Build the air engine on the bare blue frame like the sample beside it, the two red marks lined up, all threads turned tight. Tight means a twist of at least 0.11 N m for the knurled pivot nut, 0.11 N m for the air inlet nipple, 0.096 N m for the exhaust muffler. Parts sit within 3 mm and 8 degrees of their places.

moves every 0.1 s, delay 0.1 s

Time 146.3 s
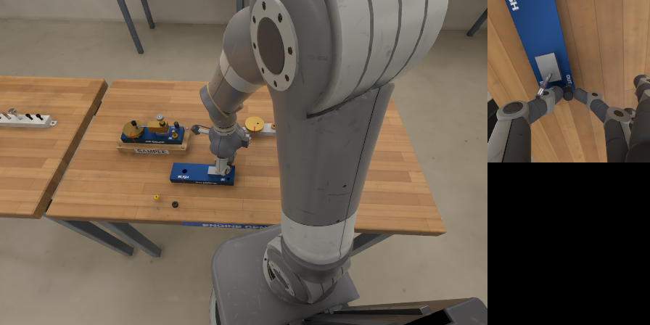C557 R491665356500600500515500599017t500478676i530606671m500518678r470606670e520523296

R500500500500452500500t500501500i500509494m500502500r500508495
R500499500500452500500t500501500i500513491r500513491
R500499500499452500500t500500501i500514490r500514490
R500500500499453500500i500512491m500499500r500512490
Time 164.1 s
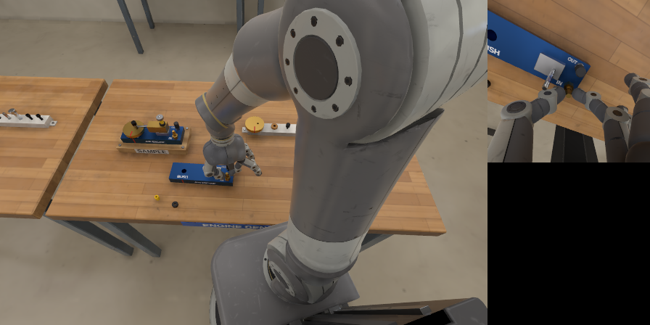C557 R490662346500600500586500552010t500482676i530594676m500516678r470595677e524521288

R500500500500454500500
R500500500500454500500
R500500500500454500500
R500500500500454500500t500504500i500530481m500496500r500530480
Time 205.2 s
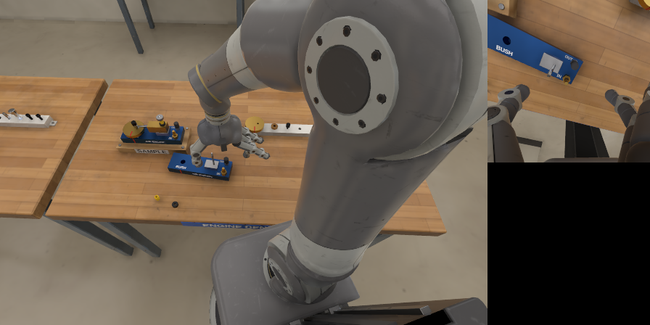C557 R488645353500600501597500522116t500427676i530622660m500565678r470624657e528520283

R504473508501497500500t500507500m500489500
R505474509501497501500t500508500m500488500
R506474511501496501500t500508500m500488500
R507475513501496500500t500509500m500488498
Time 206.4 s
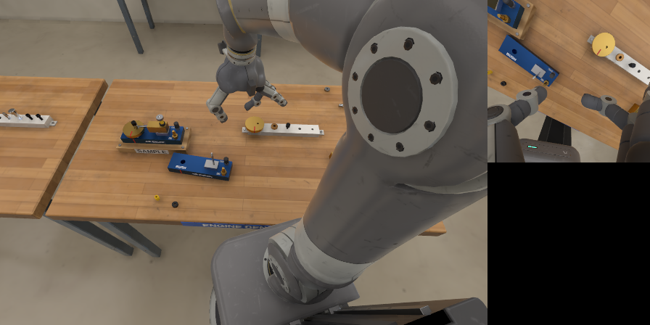C557 R502620374495600508589501546048t500458668i530622660m500529660r470624657e532520279

R519500522503493501500t500511490
R520503521503493501500t500508494
R520505521503493500500t500507498
R519508520503493500500t500497504i500502498m500494498r500499501
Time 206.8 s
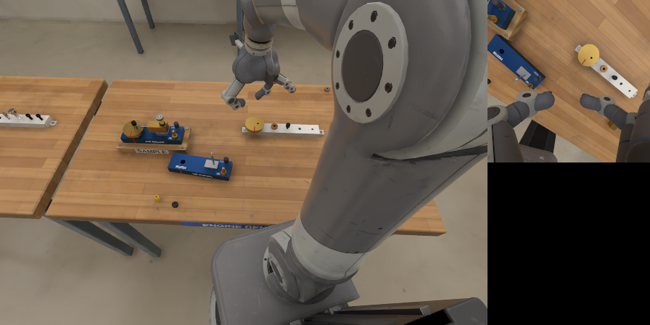C557 R510621384493599511583500556034t500469657i530622660m500527660r470624657e531520284

R519511519503494500500t500494503i500503497m500500501r500501500
R520513518503495500500t500502500m500500501
R519514516503495500500i500505496m500503501
R518517515503495501500
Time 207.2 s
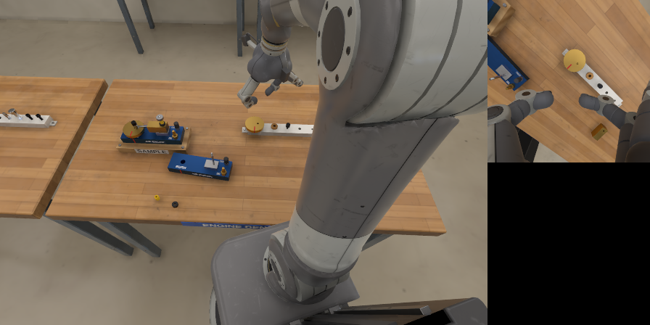C557 R520628393491599514577497564033t500469658i530623659m500526660r470623658e530521291

R518519514503495501500i500503497
R517521512502495500500r500502498
R515522511502496500500
R513523510502497500500
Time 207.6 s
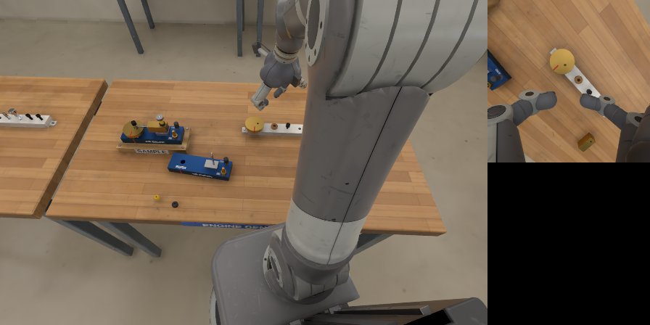C557 R527638398489598516572496569033t500471658i530625657m500527660r470623659e529523299

R512524508502497500500
R510524506502498500500
R508523505502498500500
R505522504
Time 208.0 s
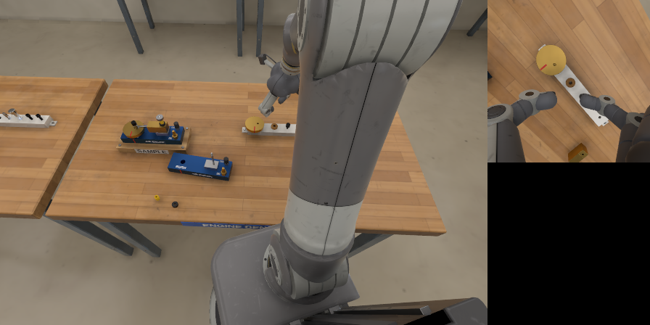C557 R531647401489598518569495572033t500471658i530625657m500527660r470623659e528525306

R504521503e495505514
R503519502501499500500
R502517501
R502515500
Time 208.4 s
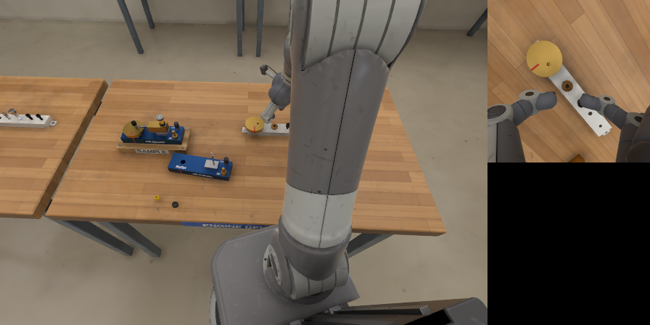C557 R532656402488598518568494573033t500471658i530625657m500527660r470623659e527527312

R501514500
R500512501
R501510500
R501506500
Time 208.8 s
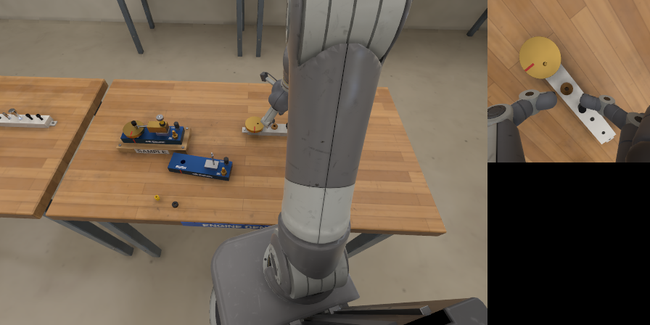C557 R533662402488598518569494573033t500471658i530625657m500527660r470623659e527529316

hold
hold
R500508500
R500517500
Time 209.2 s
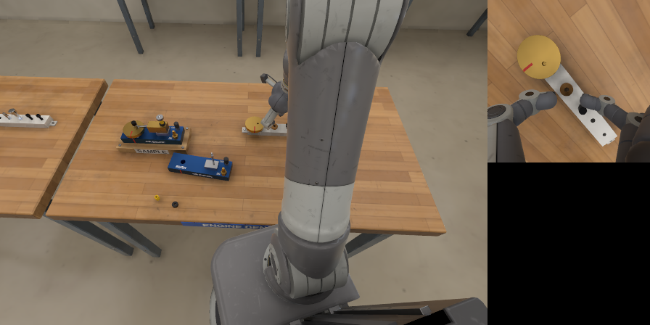C557 R533663402489598519568494573033t500471658i530625657m500527660r470623659e527530317

R500519500
R500516500t500504500m500496500r500502498
R500512499t500505500m500495500
R500509499m500495500
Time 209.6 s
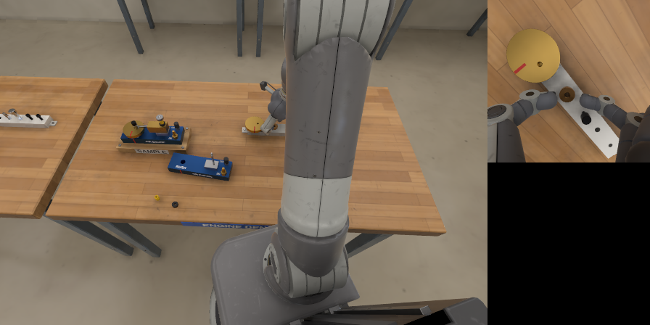C557 R533671402488598518569494573026t500474658i530625657m500523660r470622659e527532322

R500505500500499499500t500504500m500495500
R500501500500498499500m500495500
R500500500500500500500t500503500m500495500
R500500500t500503500m500498500
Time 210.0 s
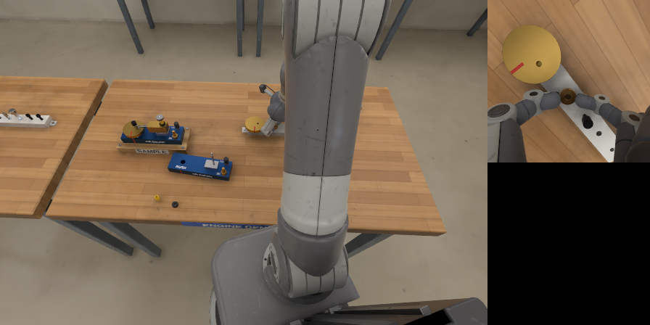C557 R533672402489598518568494573019t500476658i530625657m500519660r470622660e527533323

Rt500501499i500499501m500497498
Rt500502498i500495504m500495497r500500499
Rt500503498i500493506m500494497r500499501
Ri500493506r500499501
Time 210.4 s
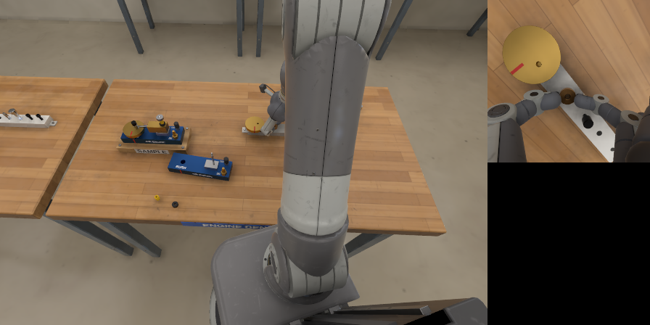C557 R533672402489598518568494573018t500476658i530621660m500518659r470619662e527533323

R500500500i500494505r500500499
R500496500t500504498i500494504m500494498r500499501
R500492500m500493498r500498502
R500489500t500505497i500495503m500492497r500494505
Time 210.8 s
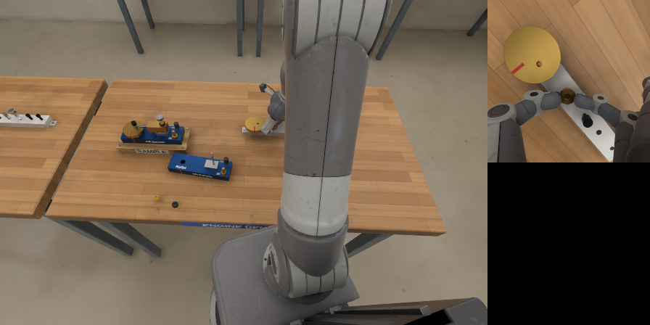C557 R533670402489598518568494573018t500477658i530613666m500518660r470618663e527532322

R500486500t500506497i500495503m500491496r500496503
R498482500t500507497i500495503m500490496
R494478499i500495503m500489495r500499500
R485477497t500508496i500496503m500488494r500497502
